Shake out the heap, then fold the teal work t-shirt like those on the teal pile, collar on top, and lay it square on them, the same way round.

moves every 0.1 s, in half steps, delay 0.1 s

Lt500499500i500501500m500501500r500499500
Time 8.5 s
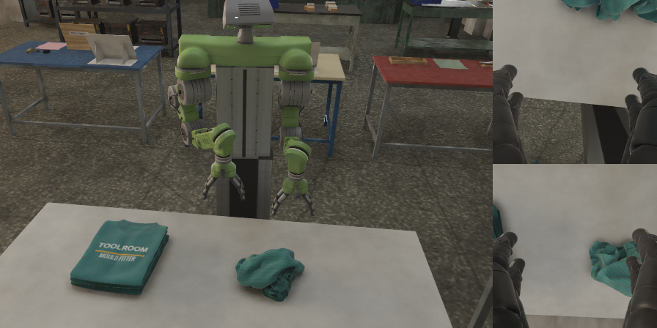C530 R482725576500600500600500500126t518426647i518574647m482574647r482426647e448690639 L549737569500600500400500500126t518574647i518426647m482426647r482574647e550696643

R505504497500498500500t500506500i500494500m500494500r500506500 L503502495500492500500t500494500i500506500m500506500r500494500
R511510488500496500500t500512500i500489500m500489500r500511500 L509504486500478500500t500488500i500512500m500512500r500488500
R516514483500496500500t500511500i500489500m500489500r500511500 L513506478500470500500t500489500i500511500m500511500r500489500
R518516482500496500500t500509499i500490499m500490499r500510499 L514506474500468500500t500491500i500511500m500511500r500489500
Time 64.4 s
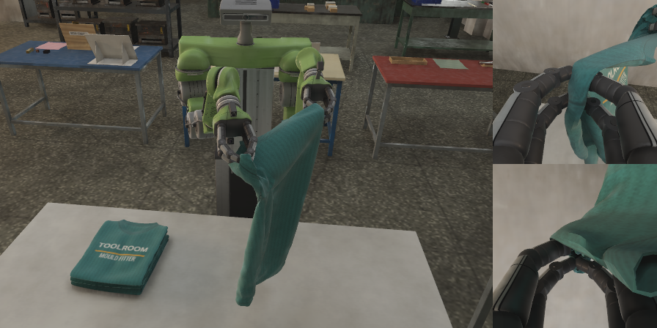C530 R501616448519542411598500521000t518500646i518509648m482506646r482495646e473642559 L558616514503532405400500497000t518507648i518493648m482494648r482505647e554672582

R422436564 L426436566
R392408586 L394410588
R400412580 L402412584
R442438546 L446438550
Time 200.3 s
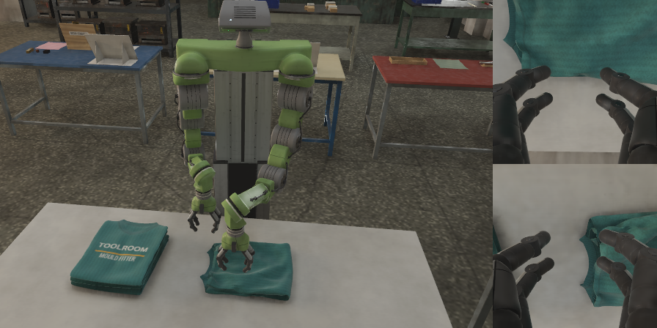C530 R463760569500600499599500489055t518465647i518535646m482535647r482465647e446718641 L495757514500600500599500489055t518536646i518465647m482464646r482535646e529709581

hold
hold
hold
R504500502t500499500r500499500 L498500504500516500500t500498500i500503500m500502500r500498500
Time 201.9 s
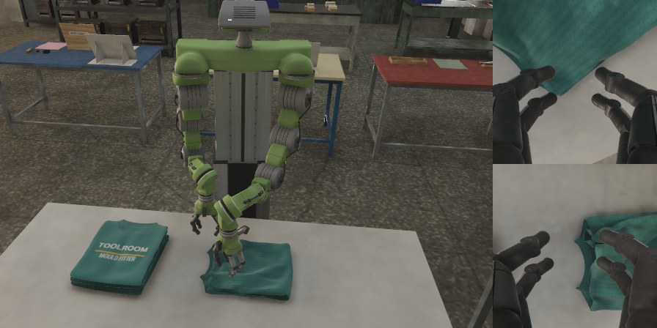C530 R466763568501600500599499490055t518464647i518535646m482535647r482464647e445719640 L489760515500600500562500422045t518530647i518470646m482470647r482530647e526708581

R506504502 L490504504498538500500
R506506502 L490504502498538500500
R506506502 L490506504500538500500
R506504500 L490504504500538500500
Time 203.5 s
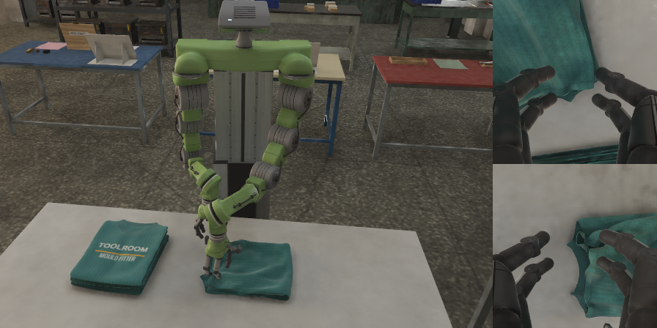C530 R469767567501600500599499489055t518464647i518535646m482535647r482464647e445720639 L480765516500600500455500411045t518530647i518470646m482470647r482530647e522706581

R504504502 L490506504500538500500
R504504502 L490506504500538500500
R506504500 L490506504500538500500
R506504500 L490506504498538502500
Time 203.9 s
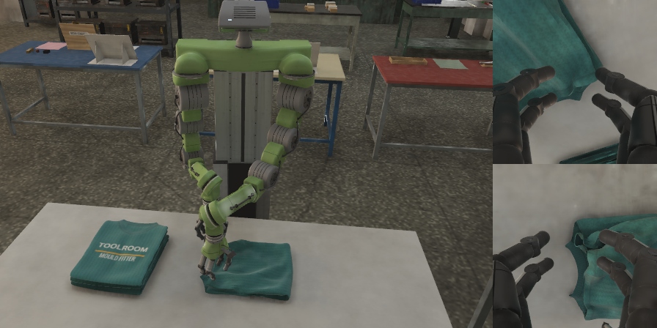C530 R470769567501600500599499489055t518464647i518535646m482535647r482464647e444721639 L477767517501600500431501427045t518530647i518470646m482470647r482530647e520705580

R506504500 L490506504500538502500
R504506502 L490506504500538500500
R504506502 L490506504500538500500
R504504502 L490508506500538500500
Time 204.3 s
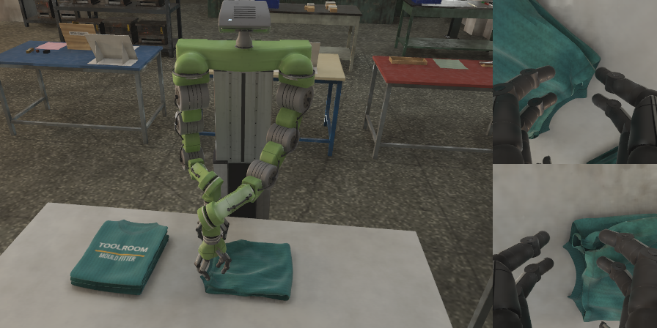C530 R471770567500600500599499489055t518464647i518535646m482535647r482464647e444721638 L475768517501600500414501449045t518530647i518470646m482470647r482530647e519704580

R506504500 L490508504498538500500
R506504500 L490506504498538502500
R506504500 L490506504500538502500
R506504500 L490506504500538500500
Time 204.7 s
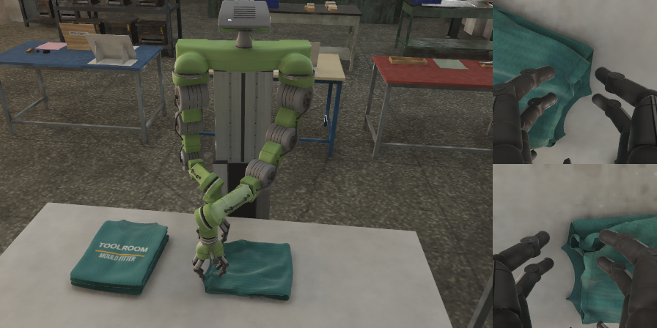C530 R472771566500600500599499489055t518464647i518535646m482535647r482464647e444721638 L472770518500600500403500476045t518530647i518470646m482470647r482530647e518703580

R506506500 L488506504500538500500
R504506500 L488508504500540500500
R504504502 L490508504500536500500
L496504502500522502500
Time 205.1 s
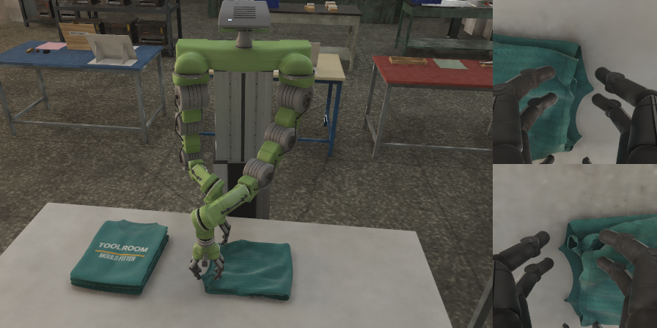C530 R472772566501600499599499489055t518464647i518535646m482535647r482464647e444721637 L469772518501600500400501504045t518530647i518470646m482470647r482530647e516702579

hold
R502500502
hold
hold
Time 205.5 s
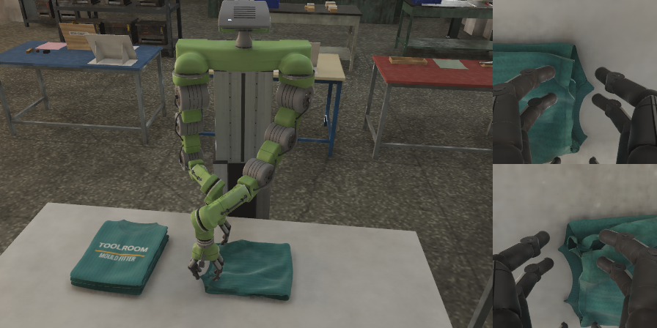C530 R473773566501600500599499489055t518464647i518535646m482535647r482464647e444721637 L469773518500600500401500511045t518530647i518470646m482470647r482530647e515702579

hold
R502504498 L498504500t500506500i500494500m500494500r500506500
R502512496 L494510498
R502514496 L494514498
R500514496 L498514498
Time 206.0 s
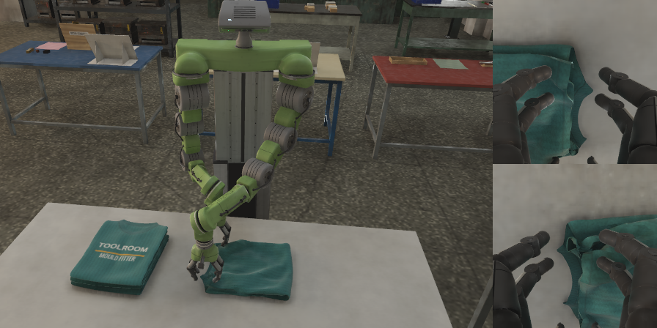C530 R473775566501600500599499489055t518464647i518535646m482535647r482464647e444722637 L468774517500600501401500510054t518535647i518465646m482465647r482535647e515701578

R500514498 L500516502
R502516502 L500514502498500500500
R502516502 L502514502
R502516502 L502514502
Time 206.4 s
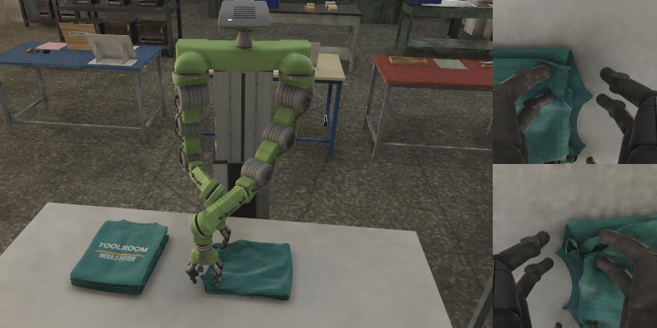C530 R473778565500600500599499489055t518464647i518535646m482535647r482464647e445722637 L468778517500600500401500510056t518536647i518464646m482464647r482536647e514701577

R502516502 L502516502
R502514502m500501500 L502516502
R502508500
L502502502
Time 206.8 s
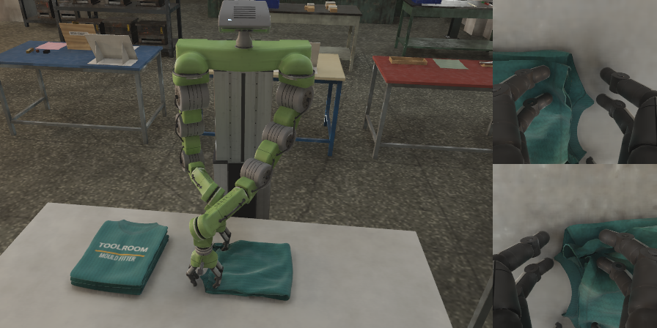C530 R473781565501600500599499489055t518464647i518535646m482535647r482464647e444722637 L468781517500600500401500510056t518536647i518464646m482464646r482536647e513700577

hold
R500500502 Li500500501
hold
Rm500502500
R502502502 L502502502
R502504502 L502504502
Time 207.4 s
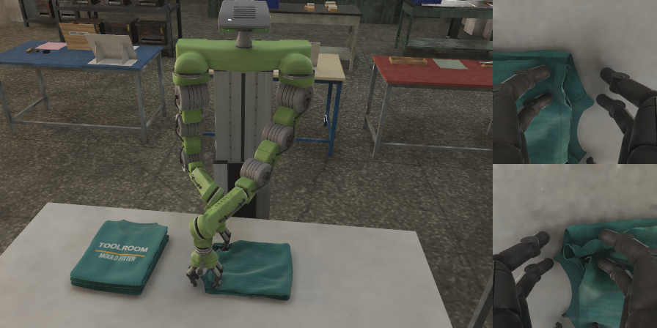C530 R473781565501600499599499489055t518464647i518535646m482536647r482464647e444722637 L468781517500600500401501510056t518536647i518464647m482464646r482536647e513700577

Rm500501500
hold
R502504502
hold
L502504502
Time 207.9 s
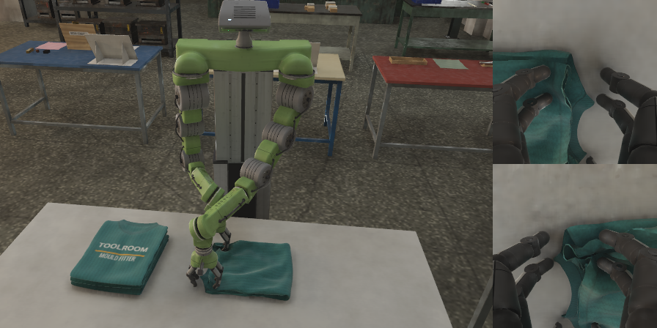C530 R473782565501600499599499489055t518464647i518535646m482536646r482464647e444722637 L468781517501600500401501510056t518536647i518464647m482464646r482536647e513700577

R500502502 Lm500500501
Ri500501500m500502501 Li500500499
hold
Rm500502501
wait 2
R502504502502500500500t500504500i500497501m500498501r500503500 L502504502500500500500t500497500i500503500m500503500r500497500
R500506502502500492500t500505500i500495500m500495500r500505500 L500506502500500492500t500495500i500505501m500505500r500495500
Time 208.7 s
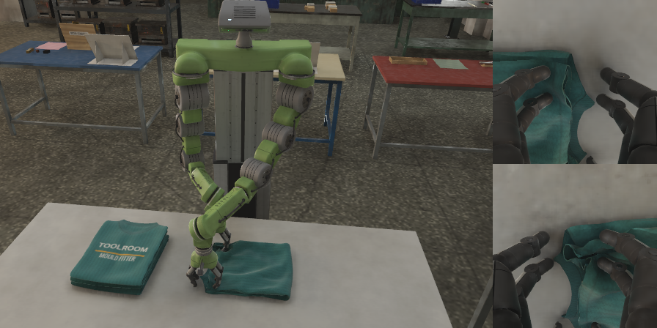C530 R473782565501600499599499489056t518464647i518536646m482536646r482464647e444722637 L468781517501600500401501510056t518536647i518464646m482464647r482536647e513700576

R498508502500500486500t500505500i500495500r500505500 L500506502498500486500t500495500m500505500
R498506504500500490500t500505500i500495500m500495500r500505500 L500504502498502488500t500495500i500504500m500505500r500495500
R500502504t500505500i500495500r500505500 L502502502t500495500i500505500m500505500r500495500
R504502502502500498500t500506500i500495500r500505500 L504502502t500495500i500505500m500505500r500495500
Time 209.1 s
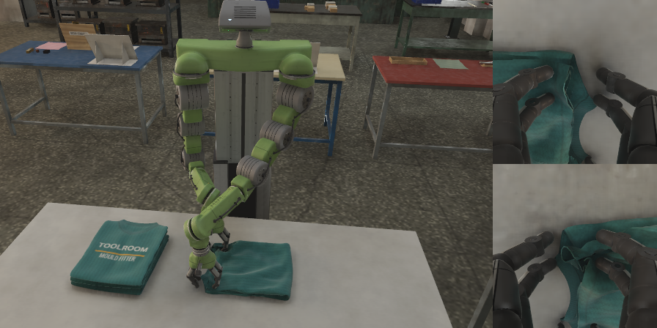C530 R473782565508600499599492490046t518470647i518531647m482533646r482469647e445722639 L468782517509600499401509511047t518531647i518468647m482467646r482531647e509696574

R508502502500500498500t500506500i500495500m500495500r500505500 L506500500500498500500t500495500i500505500m500505500r500495500
R508502502500500498500t500506500i500495500r500505500 L508502500500498498500t500495500i500505500m500505500r500495500
R508502502t500506500i500495500m500496501r500505500 L508502502498500498500t500495500i500505500m500505500r500495500
R506502502500500498500t500506500i500495500m500496501r500505500 L508502502t500495500i500505500m500505500r500495500
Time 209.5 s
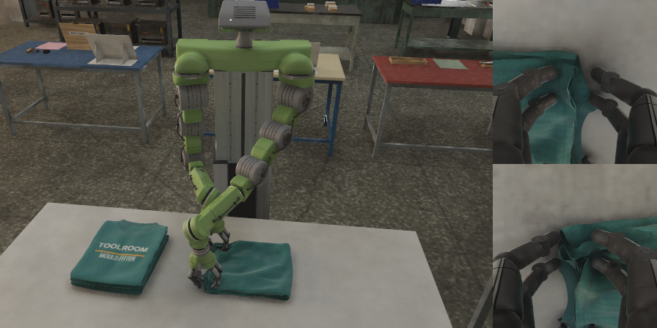C530 R474782565510599499599490490032t518478647i518526647m482529646r482475647e445722639 L469782517510599500401510510036t518524647i518473647m482471646r482525647e509696574

R508502502500500496500t500506500i500495500m500496501r500505500 L508502502500500498500t500495500i500505500m500504500r500495500
R508504502t500506500i500495500m500495500r500505500 L508500500500500496500t500495500i500505500m500504500r500495500
R508504500500500496500t500506500i500494500m500495500r500505500 L508502500t500495500i500505500m500504500r500495500
R508502502500500496500t500506500i500494500m500495500r500505500 L508502500500500496500t500495500i500505500m500504500r500495500
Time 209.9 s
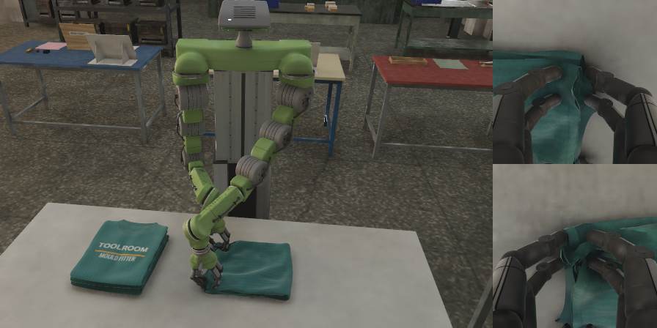C530 R475782565512599499599488489020t518485647i518521647m482524646r482480647e445722639 L470782517513599499401513511024t518518647i518478647m482476646r482519647e509696574

R508502502500500496500t500506500i500494500r500505500 L508502502498500496500t500495500i500505500m500504501r500495500
R506502502500500496500t500506500i500494500m500496501r500506500 L508502502498500494500t500495500i500505500m500503501r500495500
R506502502500500494500t500507499i500493499m500496500r500506499 L508502502500500494500t500494500i500505500m500504501r500495500
R508502502t500508499i500493499m500495500r500506499 L508502500500500496500t500494500i500506500m500504501r500495500
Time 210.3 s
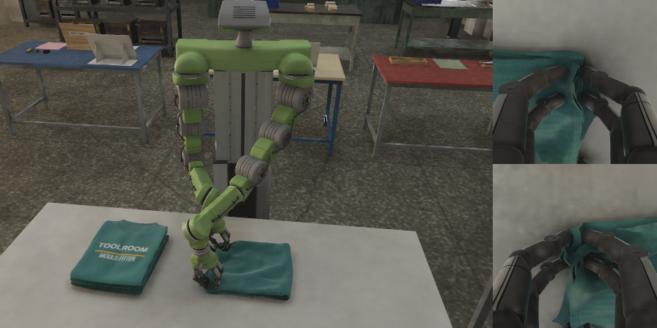C530 R476782565516599498598484489010t518490648i518516648m482520646r482484647e445722639 L471782517516599498402516511014t518512647i518483647m482481646r482514647e508696574

R508502500500500498500t500508499i500492499m500495500r500506500 L510502500t500494500i500506500m500505500r500494500
R510502500t500502499i500497499m500495500r500506500 L510502502t500494500i500506500m500506500r500494500
R510502500m500494499r500507499 L510504502500500500500t500493499i500507499m500506500r500494500
R508502502t500502498m500493499r500509498 L510504502t500493499i500508499m500506500r500493499
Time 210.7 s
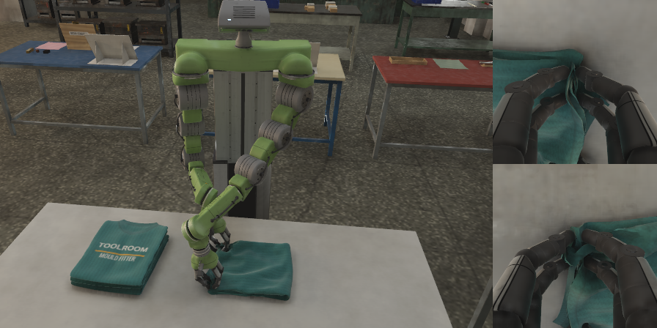C530 R478782564518598498598482489006t518493649i518515648m482518647r482487648e445722640 L473782517518598498402518511005t518507648i518487648m482485647r482509647e508695574

R506502502r500504498 Lt500497498i500504498m500507499r500492498
Rt500512495i500484494m500486495r500516493 L506504502t500495498i500505498m500503499r500494498
Rt500525486i500466481m500468483r500533480 Lt501481490i500526487m500523489r500476487
Rt500535475i500453465m500456467r500546464 Lt501469480i500542473m500539474r500460471
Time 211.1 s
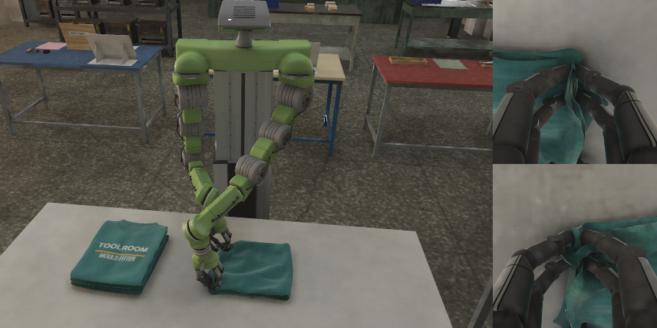C530 R478782564518598498598482489005t518493648i518514647m482515647r482489647e445722639 L473782517518598498402518511004t518506648i518487648m482487648r482507648e509696574

Rt500536473i500453462m500455465r500545462 Lt500462472i500551460m500548462r500453458
Rt500535474i500453464m500456467r500544463 Li500550460
Ri500454464m500457468r500544464 L504504502
Lm500547464r500454460
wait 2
L506500502500500502500t500464473i500548462m500546465r500455461
L508496500500500504500t500479485i500534478m500532480r500470478
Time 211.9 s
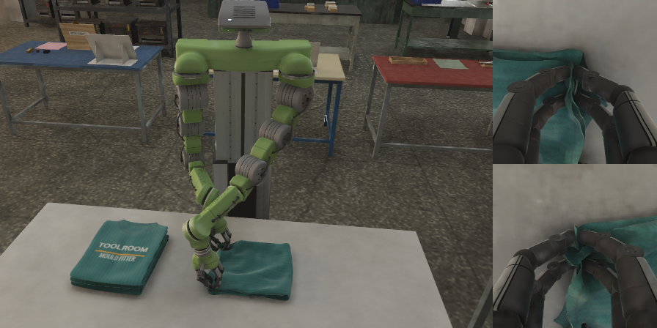C530 R478782564518598498598482489000t519495647i518511646m482512645r482493646e445722639 L473782516518598498402518511000t518504648i518488647m482489646r482505647e509696574

L506496500500500504500t500507497i500504495m500503496r500502496
L500496500500500504500t500525499i500482499m500482500r500524500
L496496500500500506500t500527500i500477500m500477501r500527500
L494494500500500506500t500522500i500477502m500475502r500524501
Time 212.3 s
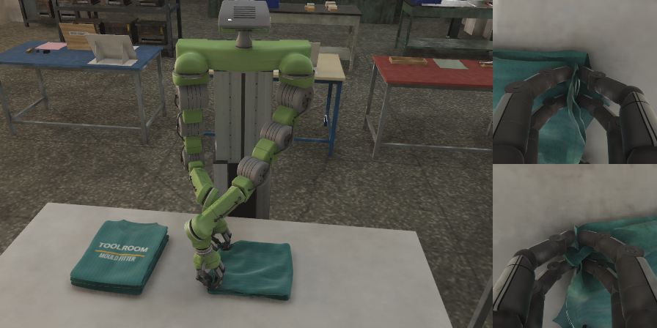C530 R478782564518598498598482489000t519495647i518511646m482512645r482493645e445722639 L474781516516599498402516511010t518514646i518488644m482487644r482511645e510697575

L496494502500500506500t500507500i500491501m500483500r500510500
L496494500t501500500m500494500r500502500
L496496502500500504500i500501500m500502500
L494496502m500505500
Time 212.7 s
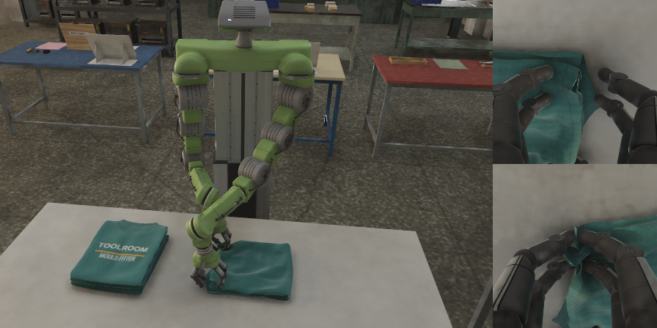C530 R478782564518598498598482489000t519495647i518511646m482512645r482493646e445722639 L472780516512599498401512511050t518533646i518468647m482463646r482533646e511698576

L496496502t500499500m500505500
L494496500
L494496502
L494496502
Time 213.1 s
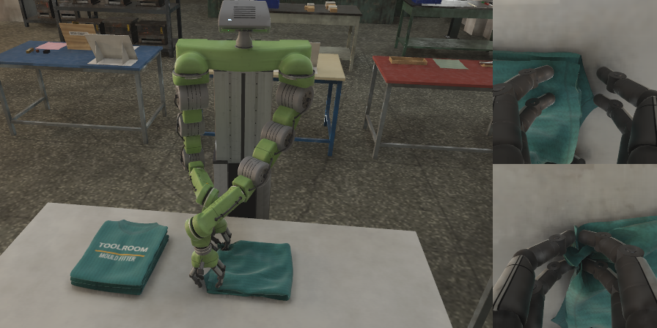C530 R478782564518598498598482489000t519495647i518511646m482512645r482493646e445722639 L471780516511599498401511511048t519532646i518468646m482468646r482532646e511698575

L496494500
L496494500
hold
L500496502
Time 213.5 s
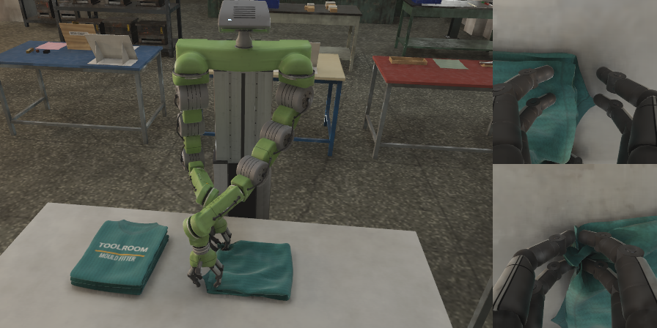C530 R478782564518598498598482489000t519495647i518511646m482512645r482493646e445722639 L469779516511599498401511511048t519532646i518468646m482468646r482532646e510697575

L502494500
hold
L504502500500500494500
L504506502500500490500
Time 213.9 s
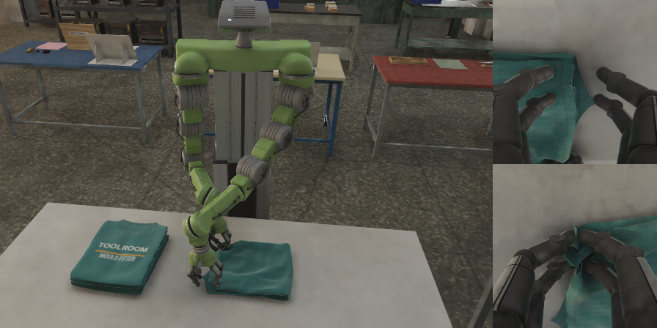C530 R478782564518598498598482489000t519495647i518511646m482512645r482493646e445722639 L469778516511599498401511511048t519532646i518468646m482468646r482532646e510696575

L502506500498500488500
L502508502498500490500
L500508502
L502510502
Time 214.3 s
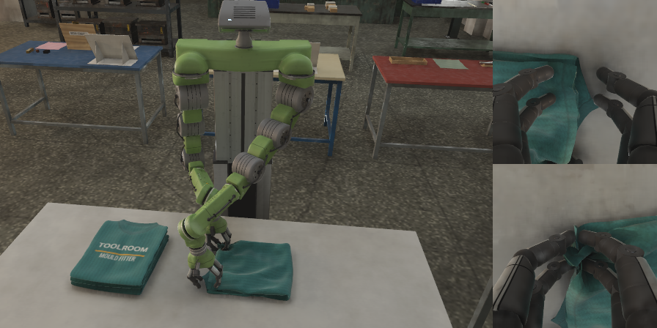C530 R478782564518598498598482489000t519495647i518511646m482512645r482493646e445722639 L470780516519598498402519511048t519532646i518468646m482468646r482532646e505691572

L502508502
L504506502
hold
L502500502
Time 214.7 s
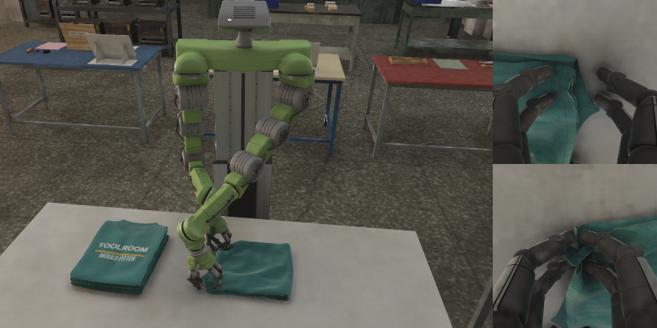C530 R478782564518598498598482489000t519495647i518511646m482512645r482493646e445722639 L470782516519598498402519511048t519532646i518468646m482468646r482532646e504689571

hold
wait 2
Lm500500501
L504500502
hold
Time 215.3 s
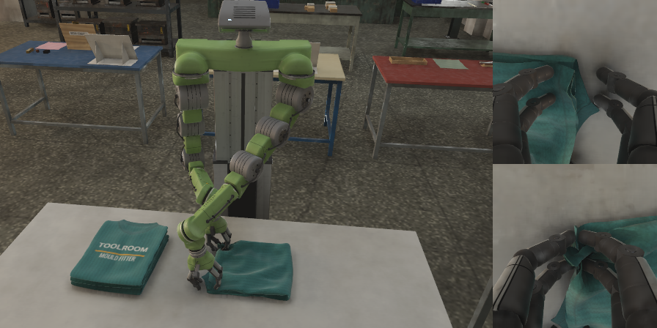C530 R478782564518598498598482489000t519495647i518511646m482512645r482493646e445722639 L470782516519598498402519511048t519531646i518468646m482468647r482532646e504689570

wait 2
Lt500496500i500505500m500506499r500496500
L504502502
Lt500496500i500505500r500496500
Lt500496500i500505500m500505500r500496500
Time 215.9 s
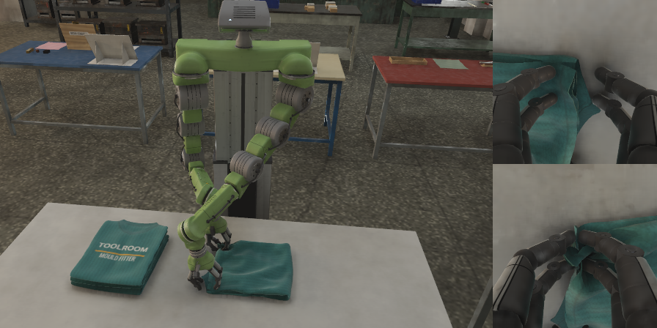C530 R478782564518598498598482489000t519495647i518511646m482512645r482493646e445722639 L470782516519598498402519511042t519529646i518471646m482471646r482530646e504689570

L502502502t500496500i500505500r500496500
L502502502t500496500i500505500m500504500r500496500
Lt500496500i500505500m500505500r500496500
Lt500496500i500505500m500505500r500496500
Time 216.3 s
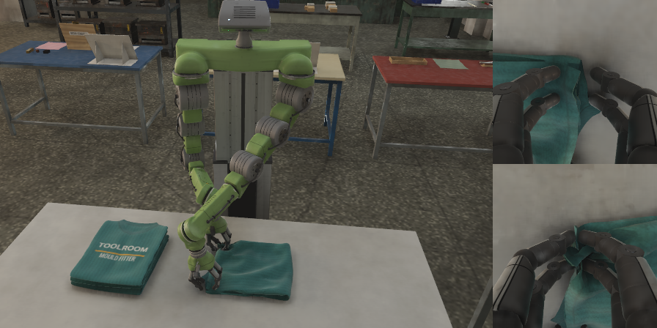C530 R478782564518598498598482489000t519495647i518511646m482512645r482493646e445722639 L470782516519598498402519511032t519524646i518476647m482474647r482525646e504689570

L502502502t500496500i500505500m500505500r500496500
Lt500496501i500505500m500506500r500496501
Lt500496501i500506500r500496501
Lt500496500m500506499r500495500
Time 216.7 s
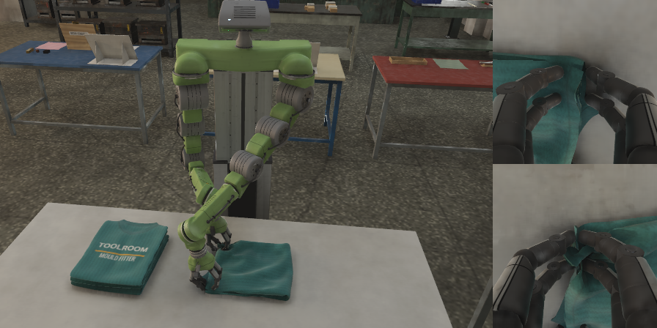C530 R478782564518598498598482489000t519495647i518511646m482512645r482493646e445722639 L470783516519598498402519511023t519519646i518480647m482476647r482521646e504689570

Lt500494500i500506500m500506500r500494500
L500502502t500494500i500507500m500506500r500494500
Lt500495500i500507499m500501500r500494500
L500502502t500494499i500509498r500494499
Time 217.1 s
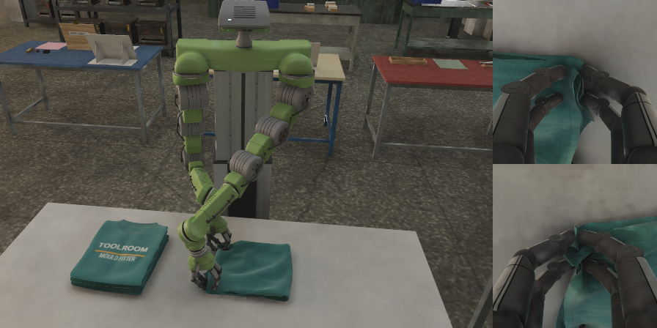C530 R478782564518598498598482489000t519495647i518511646m482512645r482493646e445722639 L470782516520598498403520511014t519513647i518483648m482478647r482515647e504688570

Lt500494499i500509498r500493499
Lt500495500i500504499
Lt500495500r500494500
L502502502t500494500r500494500
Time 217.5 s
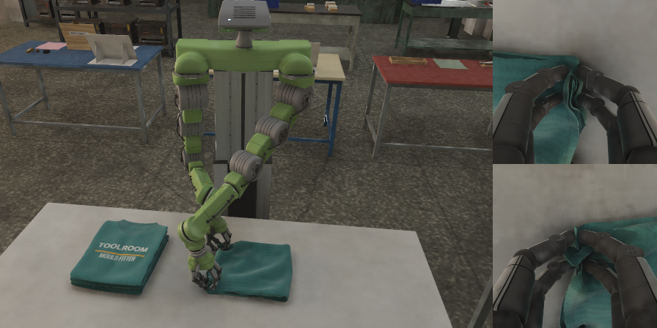C530 R478782564518598498598482489000t519495647i518511646m482512645r482493646e445722639 L470782516519598498403520511006t519508647i518485648m482477647r482510647e504689570

Lt500493499r500493499
L502502502r500492499
Lt500491496i500514495m500511497r500488495
Lt500478487i500534482m500531486r500471481
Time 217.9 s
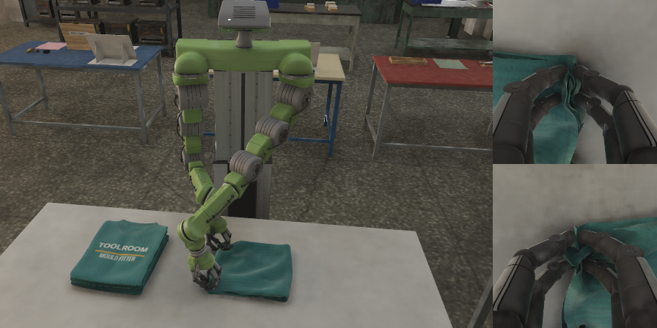C530 R478782564518598498598482489000t519495647i518511646m482512645r482493646e445722639 L470782516519598498402519511005t519504648i518483649m482477647r482506648e504689570

L504502502t499468476i500549465m500546472r500459465
Lt499465473i500552460m500546469r500458462
L504502502500500500500
L506504502500500498500i500551461r500459464
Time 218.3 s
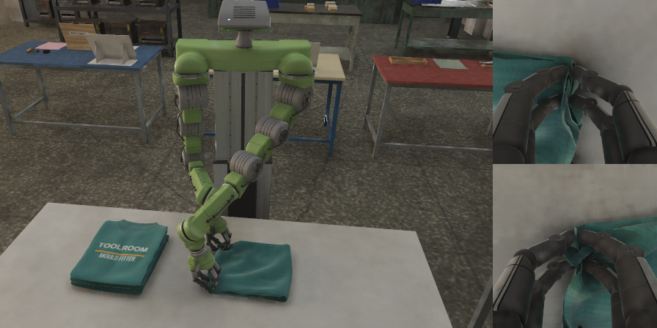C530 R478782564518598498598482489000t519495647i518511646m482512645r482493646e445722639 L470782516519598498402519511001t519502647i518485647m482483645r482500645e504689570

hold
L508502500500500498500
L510502502500500498500
L512504502
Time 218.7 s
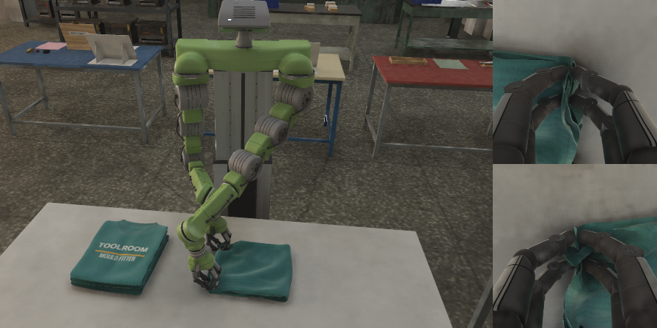C530 R478782564518598498598482489000t519495647i518511646m482512645r482493646e445722639 L471782515521598498403521510001t519502647i518485647m482483645r482500645e503687569

L510504502498500498500
L510502502
L510504502500500498500
L512504500500500498500
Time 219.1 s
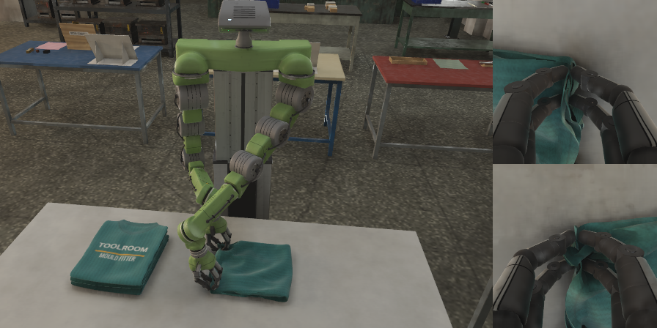C530 R478782564518598498598482489000t519495647i518511646m482512645r482493646e445722639 L472782515522597497403522510001t519502647i518485647m482483645r482500645e504689570

L510502500500500496500
L510502502
L510502502
L512504502
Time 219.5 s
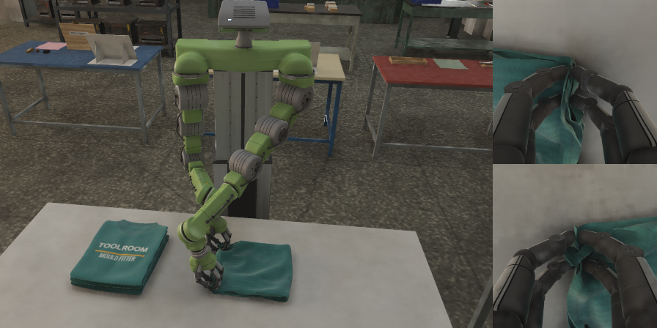C530 R478782564518598498598482489000t519495647i518511646m482512645r482493646e445722639 L473782515524597498403524510001t519502647i518485647m482483645r482500645e503687569

L512502502
L512504502
hold
hold
